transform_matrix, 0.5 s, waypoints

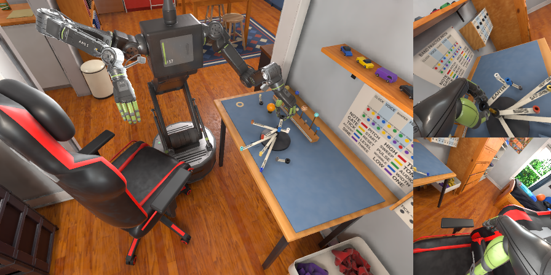R 381 -290 988, 0 0 -100, 100 0 0, 96, tips 15 -12 123, 21 106 124, 4 106 125, -13 107 122, -28 104 102. L 560 356 876, 7 -3 -100, -85 -53 -5, 16, tips 15 -32 124, 24 -61 125, 6 -63 125, -10 -42 56, -22 -42 51. Base. Camera 1154 -287 1604, -62 26 -74, 39 92 -1
right matrix: 0.000 1.000 0.001 0.381 1.000 0.000 0.003 -0.290 0.003 0.001 -1.000 0.988; gripper: 0.096; thumb: 0.015 -0.012 0.123; index: 0.021 0.106 0.124; middle: 0.004 0.106 0.125; ring: -0.013 0.107 0.122; little: -0.028 0.104 0.102
left matrix: 0.527 -0.847 0.073 0.560 -0.847 -0.530 -0.032 0.356 0.066 -0.045 -0.997 0.876; gripper: 0.016; thumb: 0.015 -0.032 0.124; index: 0.024 -0.061 0.125; middle: 0.006 -0.063 0.125; ring: -0.010 -0.042 0.056; little: -0.022 -0.042 0.051
base: 0.000 0.000 0.000

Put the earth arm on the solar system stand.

right matrix: 0.000 1.000 0.001 0.381 1.000 0.000 0.002 -0.290 0.002 0.001 -1.000 0.988
left matrix: 0.527 -0.846 0.079 0.560 -0.847 -0.531 -0.033 0.354 0.070 -0.049 -0.996 0.866; gripper: 0.001; thumb: 0.017 -0.048 0.118; index: 0.022 -0.052 0.123; middle: 0.006 -0.056 0.122
